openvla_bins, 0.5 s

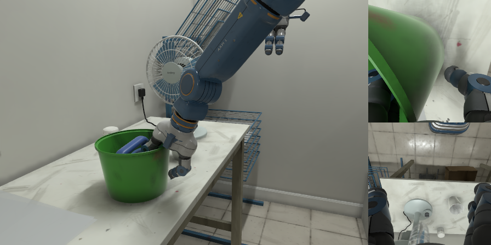R 296 -239 909, 3 96 27, -40 25 -88, 115, tips 0 -72 116, 15 70 117, -15 70 117. L -50 101 699, -39 81 43, 81 52 -26, 40, tips 0 32 116, 15 -30 117, -15 -30 117. Camera 367, -3 -96 -27

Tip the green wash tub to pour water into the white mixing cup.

128 128 128 128 128 128 255 128 128 128 128 128 128 128 128 128 128 128 128 128 128 128 66 128 124 128 128 133 128 128 133 128
